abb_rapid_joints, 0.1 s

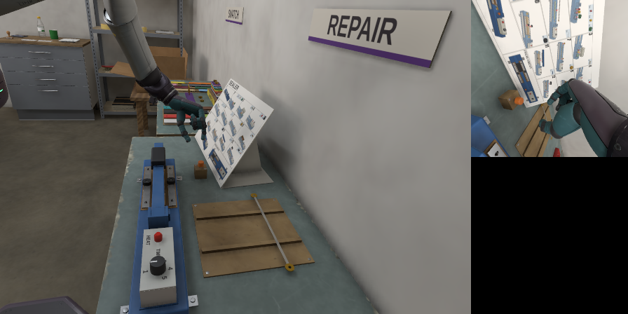R joints -11 72 38 85 66 -67 -100, 599 213 147, 16 -60 -79, 97 25 0, 21, tips 15 22 124, 15 72 126, 6 43 74, -10 40 66, -22 39 59. Torso joints 848. Base. Camera 497 -621 511, 25 86 -45, 97 -24 8
MoveAbsJ [-10.9,71.7,37.7,85.3,66.1,-67.3,-100.5], vmax, fine, tool0;
g_MoveTo 20.6;
Set_thumb [15.1,21.8,124.3];
Set_index [14.9,71.5,125.7];
Set_middle [6.1,43.3,74.2];
Set_ring [-9.8,39.9,66.0];
Set_little [-21.7,39.3,59.3];
Set_torso [848.1];
Set_base [0.0,0.0,0.0];

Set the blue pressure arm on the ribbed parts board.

MoveAbsJ [-11.0,71.7,37.7,85.2,66.1,-67.3,-100.5], vmax, fine, tool0;
g_MoveTo 29.1;
Set_thumb [15.1,13.8,125.3];
Set_index [15.9,81.5,126.7];
Set_middle [5.1,44.3,85.2];
Set_little [-21.6,39.3,59.4];
